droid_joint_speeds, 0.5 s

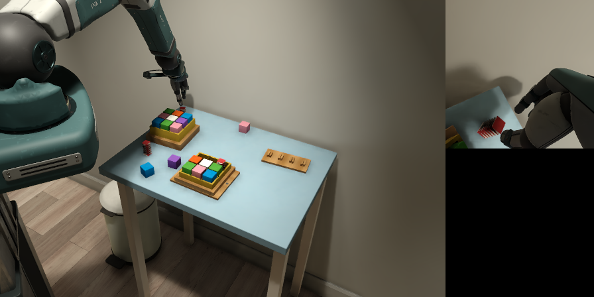R joints -48 76 71 -5 -9, 510 513 86, 9 -4 -99, 57 82 2, 18, tips 15 24 124, 15 70 126, 7 43 74. Torso joints 816. Base. Camera 103 -634 743, 36 72 -59, 90 -44 2

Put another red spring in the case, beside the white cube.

[-0.01, 0.02, -0.05, 0.05, -0.12, 0.82, 0.000, 0.000, 0.000, 0.000, 0.000, 0.000, 0.000, 0.000, 0.000, 0.000, 0.000, 0.000, 0.000]
